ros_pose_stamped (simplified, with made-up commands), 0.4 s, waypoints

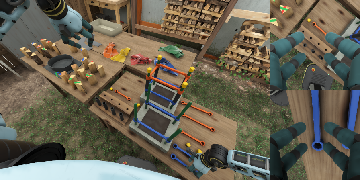R 204 -303 67, -16 8 -98, 88 -44 -18, 25, tips 19 -20 131, 19 21 131, -19 20 131, -19 -20 131. L 479 296 590, 49 7 -87, 29 -95 8, 30, tips 18 23 131, 19 -23 131, -19 -23 131, -19 23 131. Base. Camera 126 15 798, 59 12 -80, 20 -98 0
right_pose: {position: {x: 0.2040, y: -0.3033, z: 0.0672}, orientation: {x: -0.846, y: -0.526, z: 0.048, w: 0.074}}
right_gripper: {position: 0.0247}
right_thumb: {thumb_x: 0.0186, thumb_y: -0.0203, thumb_z: 0.1305}
right_index: {index_x: 0.0186, index_y: 0.0206, index_z: 0.1306}
right_middle: {middle_x: -0.0186, middle_y: 0.0205, middle_z: 0.1314}
right_ring: {ring_x: -0.0186, ring_y: -0.0203, ring_z: 0.1305}
left_pose: {position: {x: 0.4790, y: 0.2964, z: 0.5904}, orientation: {x: 0.954, y: 0.151, z: 0.259, w: 0.002}}
left_gripper: {position: 0.0297}
left_thumb: {thumb_x: 0.0184, thumb_y: 0.0226, thumb_z: 0.1309}
left_index: {index_x: 0.0186, index_y: -0.0233, index_z: 0.1313}
left_middle: {middle_x: -0.0186, middle_y: -0.0228, middle_z: 0.1312}
left_ring: {ring_x: -0.0186, ring_y: 0.0228, ring_z: 0.1308}
base: {forward: 0.0000, left: 0.0000, turn_left: 0.000}

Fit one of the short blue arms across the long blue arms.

right_pose: {position: {x: 0.1984, y: -0.3036, z: 0.0377}, orientation: {x: -0.832, y: -0.548, z: 0.046, w: 0.072}}
right_thumb: {thumb_x: 0.0186, thumb_y: -0.0204, thumb_z: 0.1305}
right_index: {index_x: 0.0186, index_y: 0.0207, index_z: 0.1306}
right_middle: {middle_x: -0.0186, middle_y: 0.0204, middle_z: 0.1315}
right_ring: {ring_x: -0.0186, ring_y: -0.0204, ring_z: 0.1305}
left_pose: {position: {x: 0.4790, y: 0.2965, z: 0.5903}, orientation: {x: 0.954, y: 0.152, z: 0.259, w: 0.002}}
left_gripper: {position: 0.0299}
left_middle: {middle_x: -0.0186, middle_y: -0.0228, middle_z: 0.1311}
